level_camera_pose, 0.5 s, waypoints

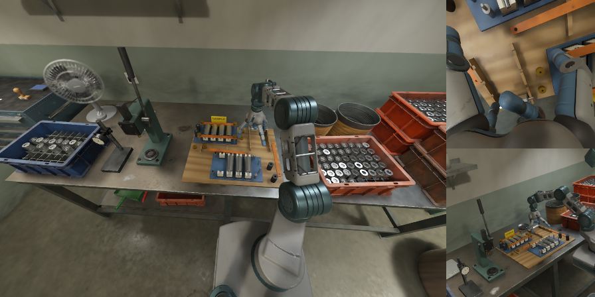R 173 622 646, 0 100 0, -37 0 93, 84, tips 0 -126 135, 85 0 158, 0 -24 99, -85 0 158. Base. Head 4 50. Camera 1543, 0 77 64, 100 0 0
R543655411500600500463500593084t500500500i500500500m500500500r500500500 B500500500 E500500

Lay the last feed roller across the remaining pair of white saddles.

R558659433500600500505500600083m500500501
